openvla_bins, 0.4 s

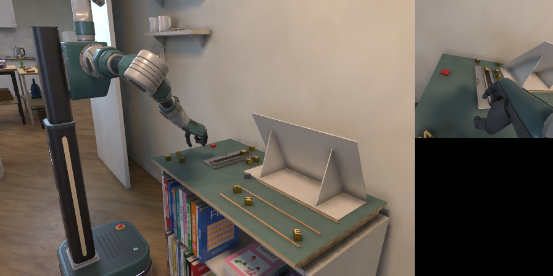R -45 27 1245, -1 81 59, 99 -7 12, 27, tips 15 18 124, 15 76 125, 6 44 74, -10 40 66, -22 39 59. Base. Camera 569, -1 -95 -32

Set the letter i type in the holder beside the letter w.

83 140 123 127 79 113 73 128 128 128 128 128 128 128 128 128 128 128 128 128 128 128 128 128 128
